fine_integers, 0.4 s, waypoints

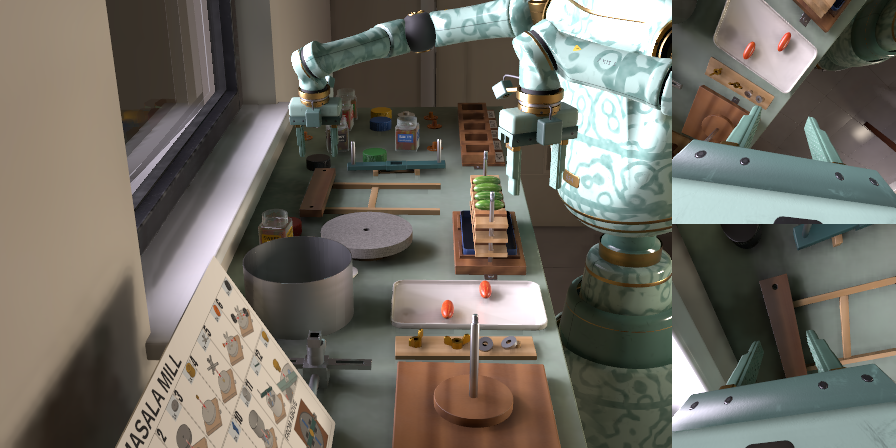R 558 -398 106, -5 -11 -99, -91 41 0, 62. L 399 296 250, 0 0 -100, -100 0 0, 61. Base. Camera 1072 1487 774, -26 -88 -40, -95 29 -4
55768,-39780,10631,16526,-25441,1019,6157,39909,29580,25034,22245,-22182,62,6144,0,0,0

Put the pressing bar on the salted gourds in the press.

55613,-40143,2263,16573,-25327,1107,6156,39914,29563,25024,22244,-22186,57,6144,1,12,0
